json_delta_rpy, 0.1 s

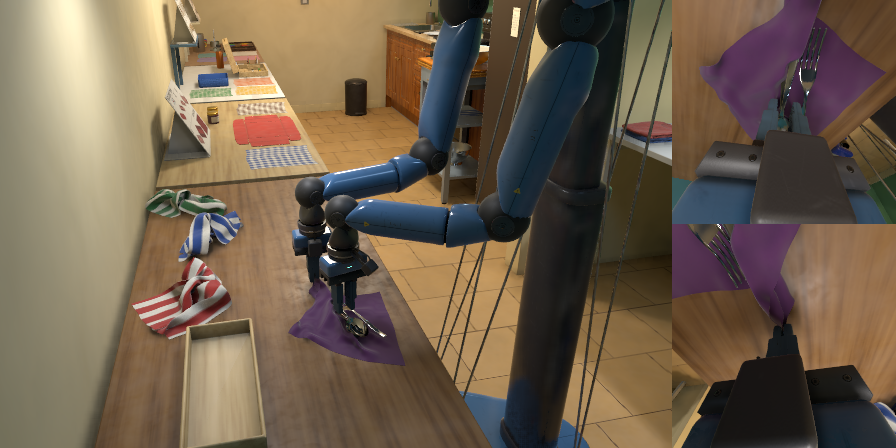R 461 -142 831, 0 0 -100, 100 0 0, 2. L 423 28 848, 0 0 -100, -96 -27 0, 20. Base. Camera 647 1065 1540, -18 -89 -42, -98 21 -2

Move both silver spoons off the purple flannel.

{"right": {"grip": 0.03}, "left": {"position": {"x": 0.2, "y": -0.1, "z": -1.1}}}
